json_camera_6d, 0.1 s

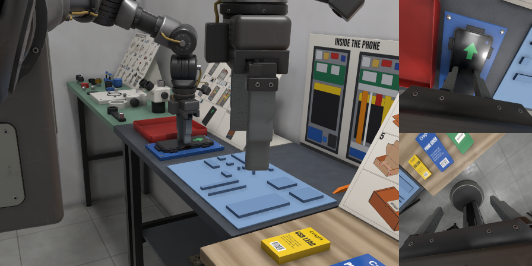R 49 3 409, -1 95 30, 4 30 -95, 110. L -46 12 1176, -1 95 31, 46 28 -84, 35. Base. Camera 1188, 1 -95 -30
{"right": {"position": [0.049, 0.003, 0.409], "rotation": [0.999, 0.001, 0.041, 0.039, 0.300, -0.953], "gripper": 0.110}, "left": {"position": [-0.046, 0.012, 1.176], "rotation": [0.889, -0.131, 0.439, 0.458, 0.278, -0.844], "gripper": 0.035}, "base": [0.000, 0.000, 0.000]}

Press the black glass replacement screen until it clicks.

{"right": {"position": [0.049, 0.003, 0.409], "rotation": [0.999, 0.001, 0.041, 0.039, 0.300, -0.953], "gripper": 0.110}, "left": {"position": [-0.046, 0.012, 1.176], "rotation": [0.889, -0.131, 0.439, 0.458, 0.278, -0.844], "gripper": 0.030}, "base": [0.000, 0.000, 0.000]}
